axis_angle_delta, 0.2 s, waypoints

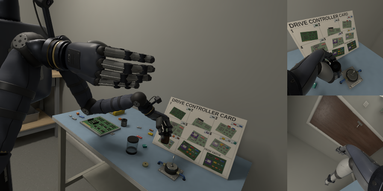R 523 -144 532, 80 60 3, 60 -80 -2, 96, tips 15 -12 123, 21 106 124, 4 106 125, -13 107 122, -28 104 102. L 615 281 146, 43 -31 -85, -58 -81 0, 31, tips 16 -23 124, 21 -68 125, 4 -70 126, -12 -63 122, -28 -64 110. Camera 615 -510 567, -16 94 -29, 97 21 14

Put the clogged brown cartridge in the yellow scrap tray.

right position: 0.0 0.0 0.0; rotation: -0.09 0.14 -0.98 0.1
left position: -4.3 4.6 -0.1; rotation: 0.04 0.11 0.99 6.0; gripper: 1.6; thumb: 0.2 -3.3 -1.2; index: -0.1 2.1 -0.7; middle: 0.1 1.5 -0.5; ring: 0.0 0.0 0.0; little: 0.0 0.0 0.0
